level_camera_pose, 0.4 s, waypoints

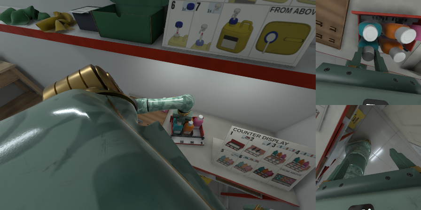R 399 604 -113, 0 100 0, 55 0 -84, 110. L 143 618 345, -1 100 0, 97 1 -23, 31. Base. Head 57 51. Camera 790, 0 78 62, 100 0 0
R600651222500600500555500416110 L536655336499600500597501477031 B500500500 E500500

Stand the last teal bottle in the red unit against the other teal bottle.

L536655336499600500597501477001
